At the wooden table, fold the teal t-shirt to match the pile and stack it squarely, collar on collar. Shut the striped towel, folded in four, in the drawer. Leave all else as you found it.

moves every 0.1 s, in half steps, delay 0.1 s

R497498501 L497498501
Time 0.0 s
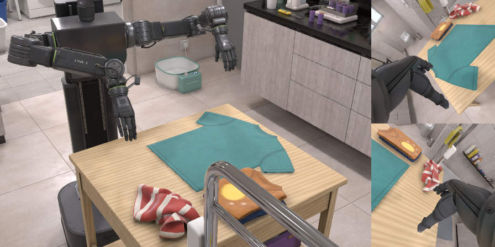C530 R450700586500600500537500407081t513490603i518589604m503590605r489590602l476588586e366639609 L533684686500600500463500593081t513510603i518411604m503410605r489410602l476412586e507674771

B500504503
B499515512
B497529524
B495540533
B494546538
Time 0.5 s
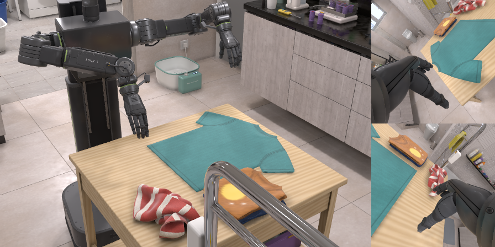C530 R463700593501600501542500409081t513490603i518589604m503590605r489590602l476588586e376639612 L541683696500600501458500591081t513510603i518411604m503410605r489410602l476412586e510674778

B494548539
B495544536
B496535529
B498522519
B499509508
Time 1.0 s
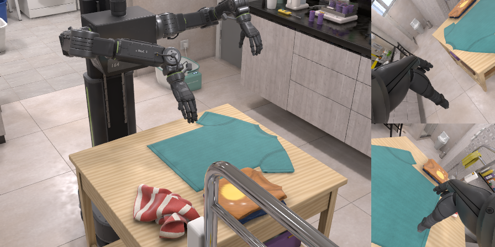C530 R500700616500600500553500415081t513490603i518589604m503590605r489590602l476588586e410639622 L564684728499600500447500585081t513510603i518411604m503410605r489410602l476412586e521674806

hold
hold
hold
hold
hold
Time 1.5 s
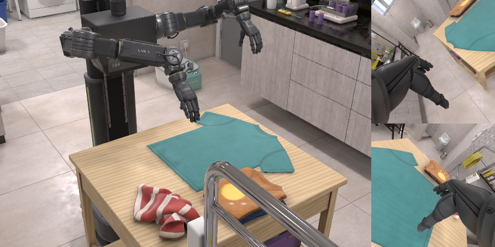C530 R500700616500600500554500416081t513490603i518589604m503590605r489590602l476588586e414639623 L564684729500600500446500584081t513510603i518411604m503410605r489410602l476412586e522674808

hold
hold
R496496500 L496496500
R497488501e504490502 L497488501e500488500
R499470502e504474502 L499470502e501472498
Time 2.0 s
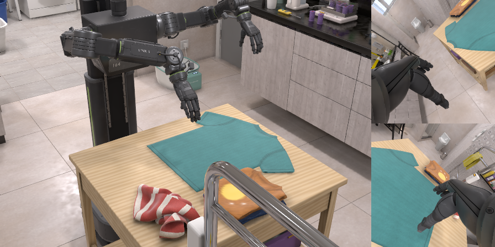C530 R500700616500600500554500416081t513490603i518589604m503590605r489590602l476588586e414639623 L564684729500600500446500584081t513510603i518411604m503410605r489410602l476412586e522674809

R499452502e502458501 L497452501e504456497
R497438501e502448501 L497438501e505448496
R496436500e500444500 L496436500e505444496
R496444500e502444501 L497442501e501442498
R497460501e504454500 L497458501e496450503
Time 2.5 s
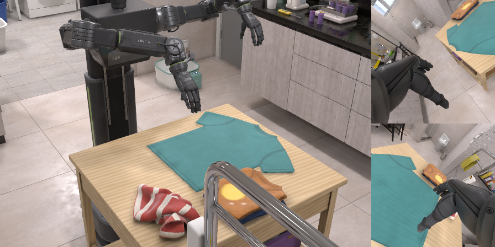C530 R501690616500600500554500416081t513490603i518589604m503590605r489590602l476588586e414631624 L564674729500600500446500584081t513510603i518411604m503410605r489410602l476412586e523667808

hold
hold
hold
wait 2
L496498500
L496502498
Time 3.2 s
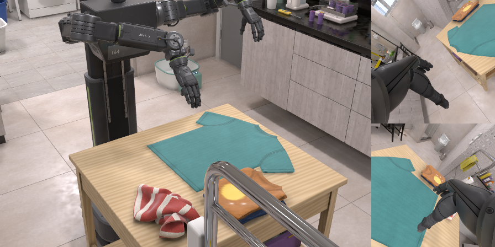C530 R501687616500600500554500416081t513490603i518589604m503590605r489590602l476588586e414625624 L564670729500600500446500584081t513510603i518411604m503410605r489410602l476412586e522660809

L496506495499498502500
L495512493497498505500e506512492
L491518486496498507500e507520490
L490524481494496511500e509526487
L487530473493496512500e510528485
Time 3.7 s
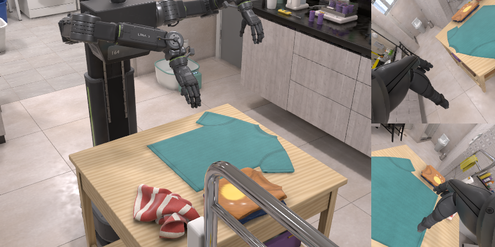C530 R501687616500600500554500416081t513490603i518589604m503590605r489590602l476588586e414626624 L563673728497600499445499584081t513510603i518411604m503410605r489410602l476412586e523662808

L484536467493496512500e512532481
L481540458493496514500e515536476
L477544449492496516500e518540471
L472546442492496519500e520544466
L465546434492496519500e523544460
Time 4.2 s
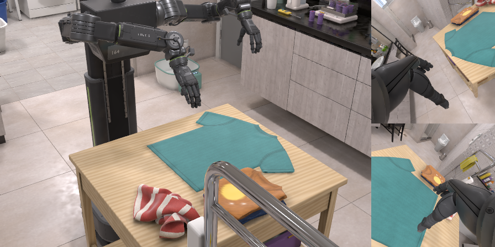C530 R501687616500600500554500416081t513490603i518589604m503590605r489590602l476588586e414625624 L560681720487599494443498582081t513510603i518411604m503410605r489410602l476412586e525668804

L459546427492498519500e526544455
L452544419492500519500e529542450
L445540410492502519500e532542440
L438536407493502517500e533536436
L431532403494504515500e534532432
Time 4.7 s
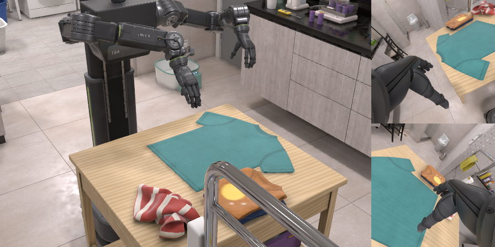C530 R501687616500600500554500416081t513490603i518589604m503590605r489590602l476588586e414625624 L552690704474596490443493582081t513510603i518411604m503410605r489410602l476412586e530677795

L427528403495506513500e535526428
L421522404497506510500e537518425
L417518409498508508500e537512420
L414516414500508504500e537502420
L415514421501508503500e537494420
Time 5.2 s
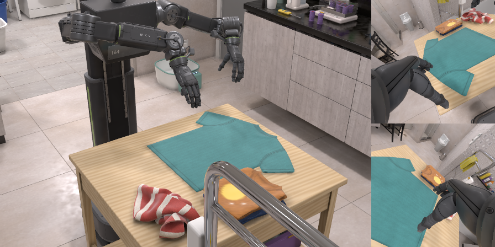C530 R501687616500600500554500416081t513490603i518589604m503590605r489590602l476588586e414625624 L537696685466594490447490584081t513510603i518411604m503410605r489410602l476412586e538681781

L417514429501506498500e536482424
L422514438503506495500e535474428
L428514448505504491500e535464430
L436516459506502489500e532456435
L445518471505500487500e528450442
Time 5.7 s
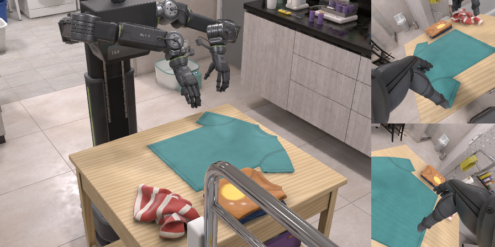C530 R501687616500600500554500416081t513490603i518589604m503590605r489590602l476588586e414625624 L523699673467594494450489586081t513510603i518411604m503410605r489410602l476412586e545678765

L457518479505500487500e525446452
L467520489506498485500e522440458
L480520496507496483500e520438463
L489520503505494482500e516436470
L498520508505492482500e513438475
